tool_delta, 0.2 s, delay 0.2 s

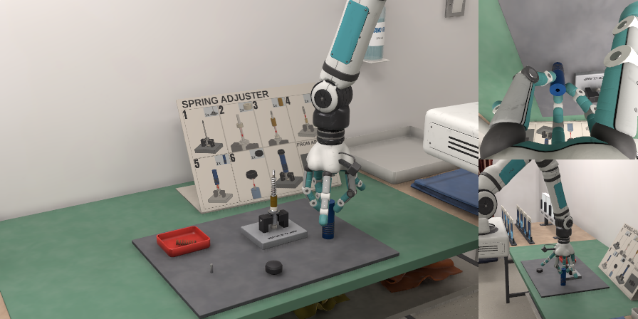R 190 567 1315, 0 100 1, -86 0 51, 23, tips 0 -20 146, 111 -36 131, 11 15 146, -12 16 146, -110 -36 132. Camera 1417, -1 33 94, 100 2 0

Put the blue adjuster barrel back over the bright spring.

R501502467500500500484t500508496i490503508m495494497r504494497l509503507
